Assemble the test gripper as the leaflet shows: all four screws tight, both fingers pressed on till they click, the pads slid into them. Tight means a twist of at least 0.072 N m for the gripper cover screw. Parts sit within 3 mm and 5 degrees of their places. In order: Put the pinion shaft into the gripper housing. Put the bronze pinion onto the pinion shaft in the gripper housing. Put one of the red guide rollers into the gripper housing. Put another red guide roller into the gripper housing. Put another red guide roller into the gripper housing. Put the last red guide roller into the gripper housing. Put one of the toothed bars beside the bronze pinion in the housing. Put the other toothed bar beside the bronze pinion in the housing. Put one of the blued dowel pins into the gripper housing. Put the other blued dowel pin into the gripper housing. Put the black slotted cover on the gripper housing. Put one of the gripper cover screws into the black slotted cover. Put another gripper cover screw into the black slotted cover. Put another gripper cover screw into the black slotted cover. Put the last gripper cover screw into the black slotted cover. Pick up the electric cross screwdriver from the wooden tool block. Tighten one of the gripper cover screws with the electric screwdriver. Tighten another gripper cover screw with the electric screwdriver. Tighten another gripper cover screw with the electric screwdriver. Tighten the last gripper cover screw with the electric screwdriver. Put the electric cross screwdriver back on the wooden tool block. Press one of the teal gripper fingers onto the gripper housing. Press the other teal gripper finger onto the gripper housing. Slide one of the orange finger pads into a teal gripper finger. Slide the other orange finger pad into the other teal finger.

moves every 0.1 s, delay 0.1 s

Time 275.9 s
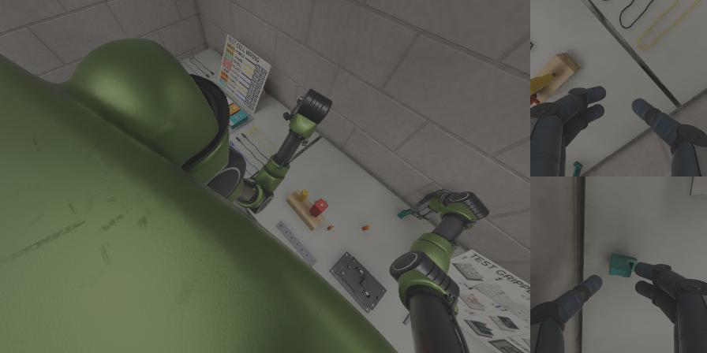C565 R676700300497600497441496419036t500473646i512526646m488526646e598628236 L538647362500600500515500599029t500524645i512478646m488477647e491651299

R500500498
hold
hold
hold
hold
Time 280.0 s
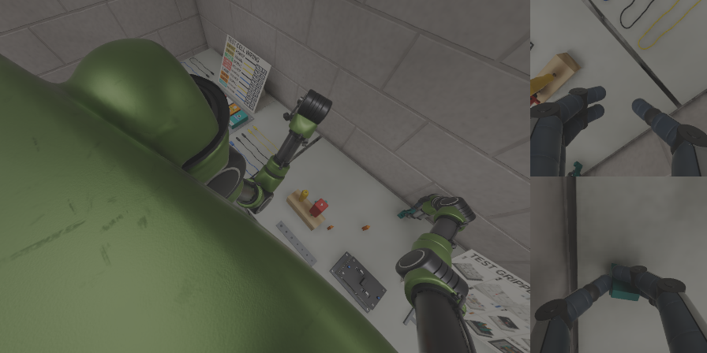C565 R676709299497600498440496420009t500485644i512501643m488523647e601625238 L538647361500600500515500599029t500524645i512478646m488477647e491651299

Rt500509497m500484495
hold
hold
R496492498
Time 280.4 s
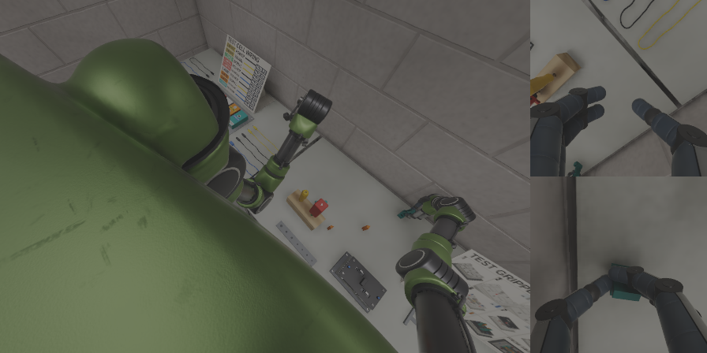C565 R676709299497600498440496420008t500486644i512498642m488523647e601625238 L538647361500600500515500599029t500524645i512478646m488477647e491651299

R491484496
R479477490500499500500
R466473483500498500500 L499499499
R456472474501498499500
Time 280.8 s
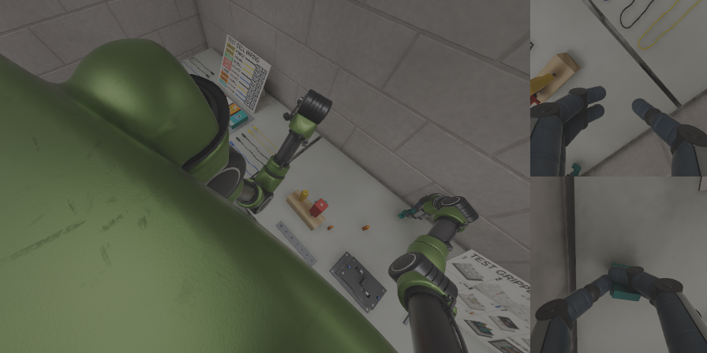C565 R672704297497600498441497420008t500486644i512498642m488523647e592634232 L538647361500600500515500599029t500524645i512478646m488477647e491651299

R451472467501498499500
R451474460
R453476455500498500500
R458477450500498500500
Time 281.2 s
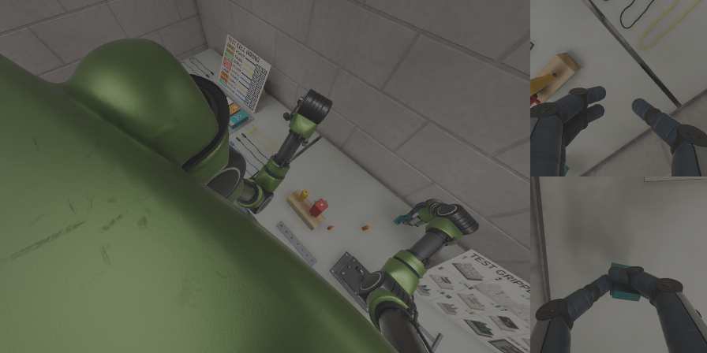C565 R656694286499600499442499418008t500486644i512498642m488523647e575647219 L538647361501600500515500599029t500524645i512478646m488477647e492651300

R462479447500497500500
R468481443
R473484442500498500500
R480492448500498500500
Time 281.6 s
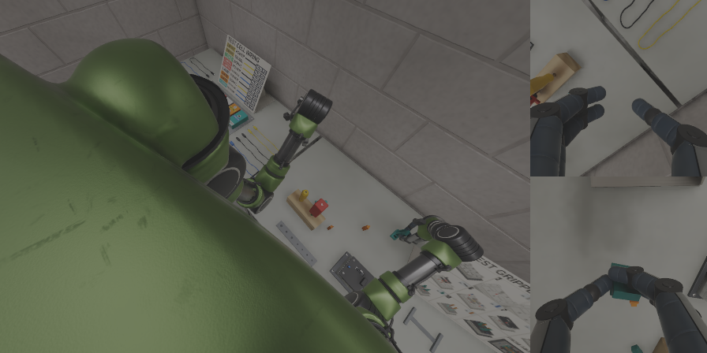C565 R644687270500600500445500417008t500486644i512498642m488523647e564652209 L539647362501600500515500599029t500524645i512478646m488477647e492651300

R487500460
R493504475
hold
hold
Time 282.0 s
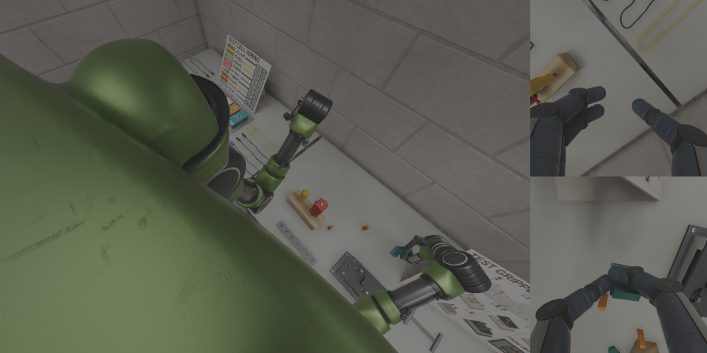C565 R639686254500600500446500416008t500486644i512498642m488523647e555654202 L539647362501600500515500599029t500524645i512478646m488477647e492651300

hold
hold
hold
B493500500
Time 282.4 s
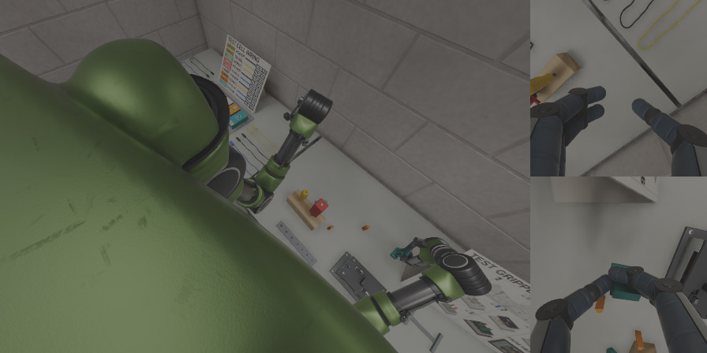C565 R638687254500600500446500416008t500486644i512498642m488523647e555654202 L539647362500600500515500599029t500524645i512478646m488477647e492651300

B479500500
B463501500
B454501500
B452501500
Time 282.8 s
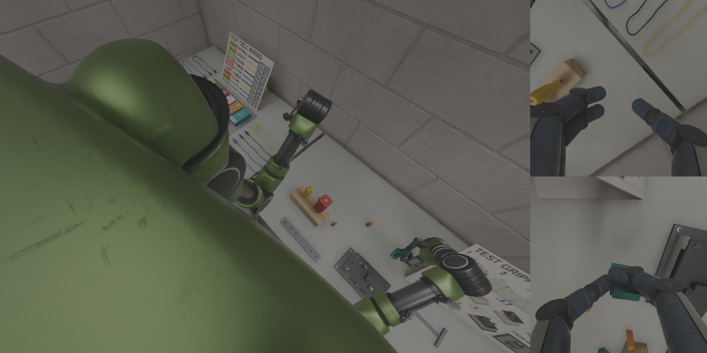C565 R637687253500600500446499416008t500486644i512498642m488523647e552654200 L537647360500600500515500599029t500524645i512478646m488477647e490651298

B459501500
R503502502 B473501500
hold
hold
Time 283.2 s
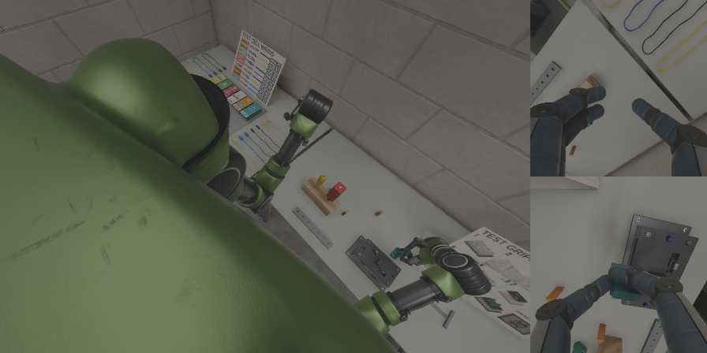C565 R640686255501600500446501416008t500486644i512498642m488523647e559654205 L540646363501600501515499599029t500524645i512478646m488477647e496651303

Rt500508497m500483494
hold
hold
hold
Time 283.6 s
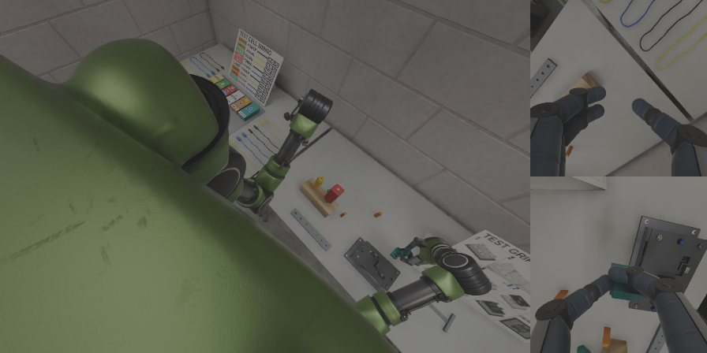C565 R638687253500600500446499416008t500485644i512498642m488523647e553654201 L538647361500600500515500599029t500524645i512478646m488477647e491651299

hold
hold
hold
hold
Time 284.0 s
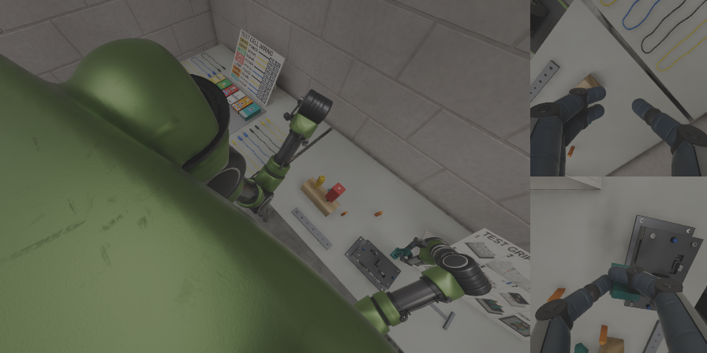C565 R639687254500600500446500416008t500485644i512498642m488523647e555654202 L539647362501600500515500599029t500524645i512478646m488477647e493651300

hold
hold
R495492496
R491487492
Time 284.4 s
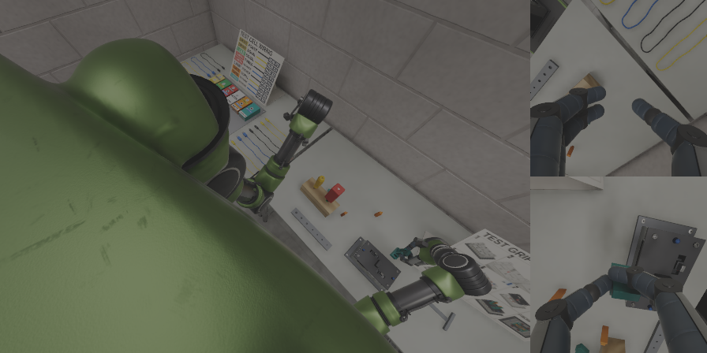C565 R638686254500600500446500416008t500485644i512498642m488523647e554654202 L539647362501600500515500599029t500524645i512478646m488477647e492651300

R481487485499499501500
R471492477
R465500471499499502500
R464507470499500502500 L499499499
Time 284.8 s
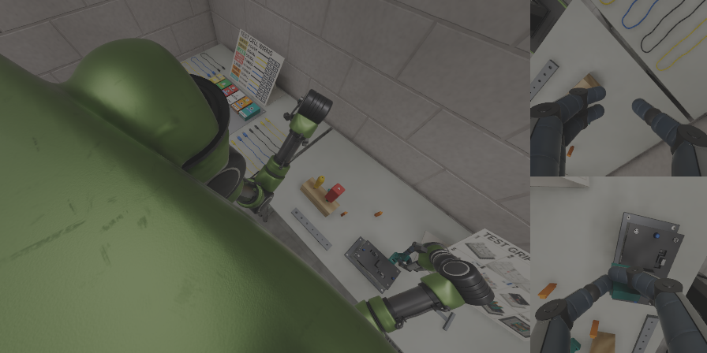C565 R630683247499600499447499415008t500485644i512498642m488523647e546655198 L539647362500600500515500599029t500524645i512478646m488477647e492651300

R472513476
R482516485499499501500
R491512493
hold
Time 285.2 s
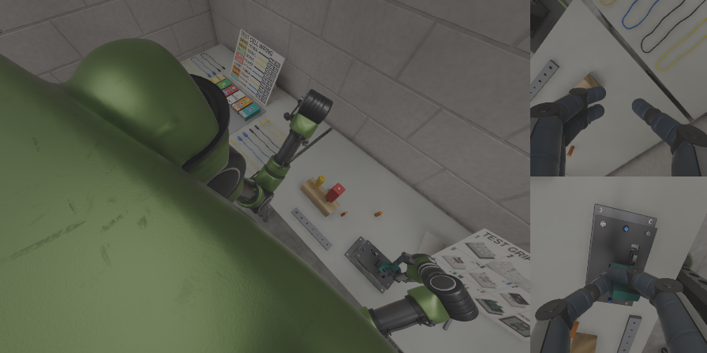C565 R623687241498600498447497415008t500485644i512498642m488523647e539654195 L539647362501600500515500599029t500524645i512478646m488477647e492651300

hold
hold
hold
R503501496499501502500
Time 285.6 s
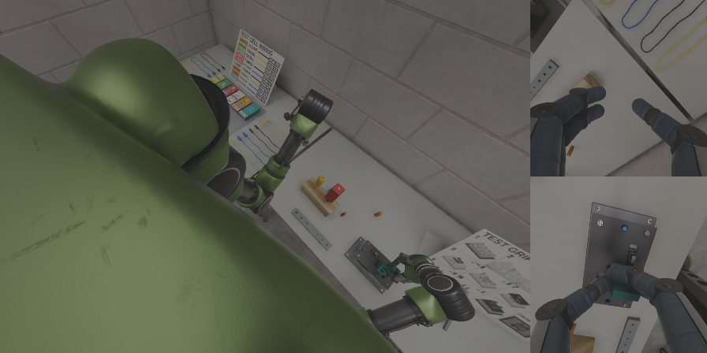C565 R622688240497600498448497415008t500485644i512498642m488523647e537654194 L539647362500600500515500599029t500524645i512478646m488477647e492651300

R508504494499501503500
R511505492498501504500
R511506492498501504500
R508503495
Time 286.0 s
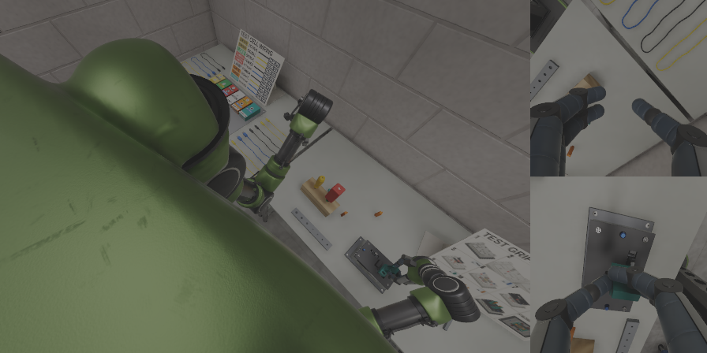C565 R625690238493600496447493416008t500485644i512498642m488523647e541655196 L539647362500600500515500599029t500524645i512478646m488477647e492651300

R503502497
R500502499
R499504499
R499506499
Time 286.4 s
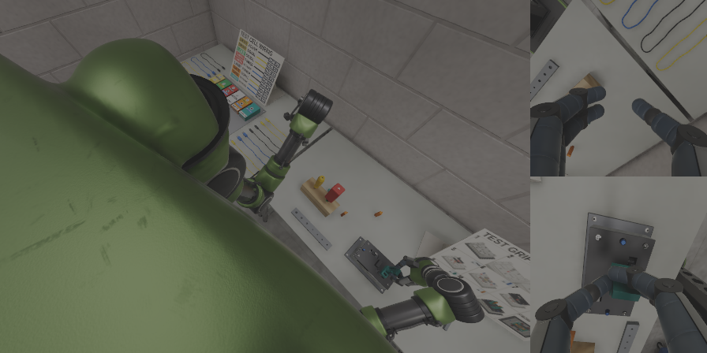C565 R626691238492600495447492416008t500485644i512498642m488523647e542655196 L539647362501600500515500599029t500524645i512478646m488477647e492651300

R499506499
R499507499
R499507500
R499507500
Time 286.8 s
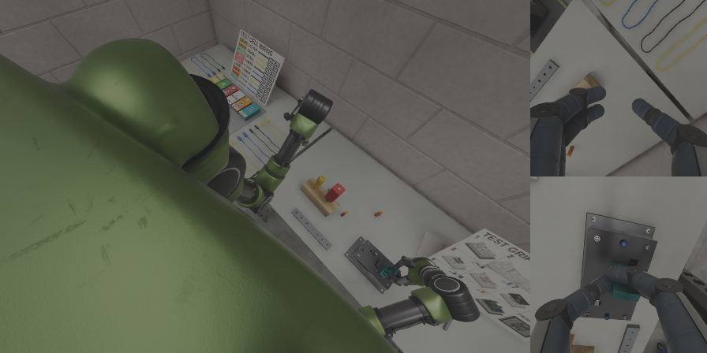C565 R626694238492600495447492416008t500485644i512498642m488523647e542655196 L539647362500600500515500599029t500524645i512478646m488477647e492651300

R499506499
R499504499
hold
hold
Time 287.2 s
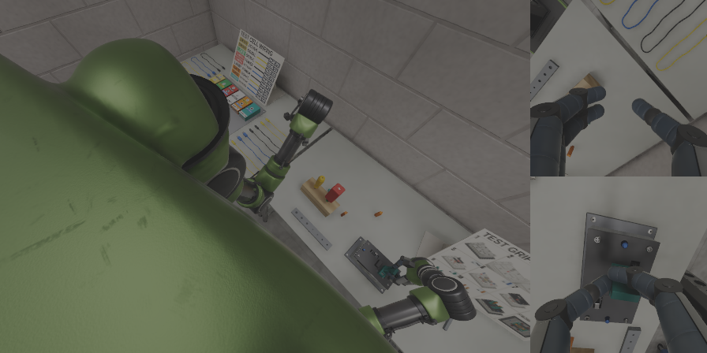C565 R627695238492600495447492416008t500485644i512498642m488522646e542655196 L539647362501600500515500599029t500524645i512478646m488477647e492651300

R499501499
R499500499
R498498499
R498497499
R499496499
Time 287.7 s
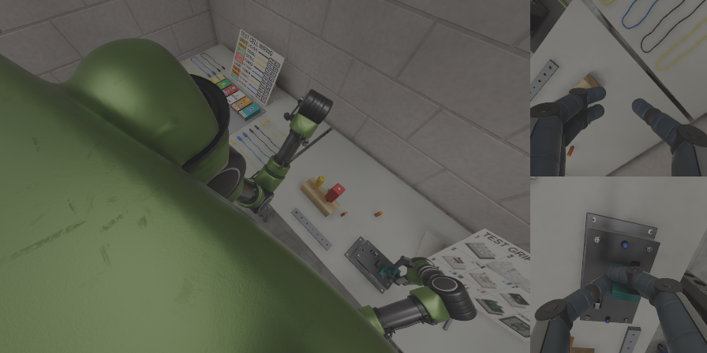C565 R626695238492600495447492416008t500485644i512498642m488522646e542655196 L539647362500600500515500599029t500524645i512478646m488477647e492651300

R499496499
hold
hold
R500497500
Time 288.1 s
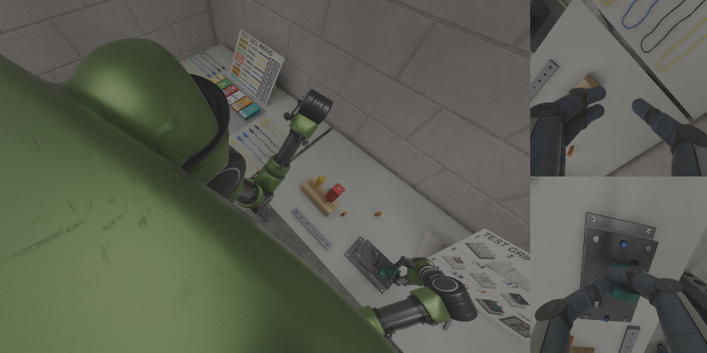C565 R626694238492600495447492416008t500485644i512498642m488522647e541655196 L539647362500600500515500599029t500524645i512478646m488477647e492651300

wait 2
R499498500
R499499500
R499500499
R499501499t500506498m500487495
Rt500502500m500496499
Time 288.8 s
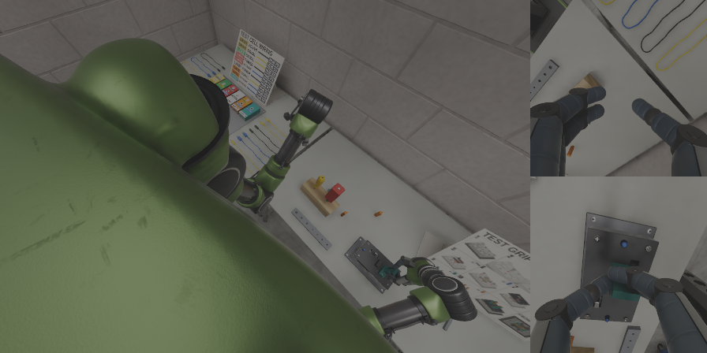C565 R626694238492600495447492416008t500485644i512498642m488522647e541655196 L539647362500600500515500599029t500524645i512478646m488477647e492651300

Rt500499500i500501500m500501500
Rt500498500i500502500m500502500
Rt500497500i500504501m500503500
Rt500496500i500505501m500504500
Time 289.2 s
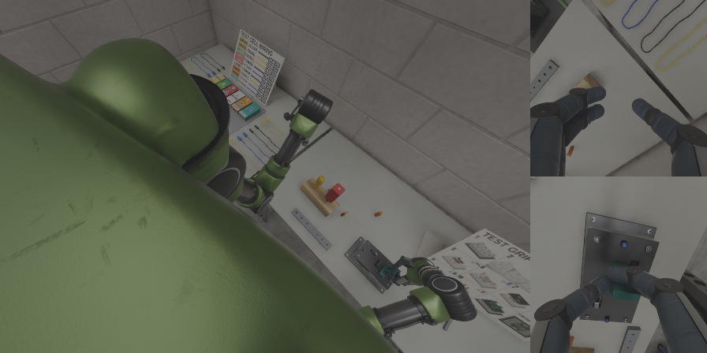C565 R626695238492600495447492416011t500483645i512499642m488525647e542655196 L539647362500600500515500599029t500524645i512478646m488477647e492651300

Rt500492500i500520503m500507500
Ri500521503m500504500
Ri500519503m500499500
Rt500498501i500511502m500496500
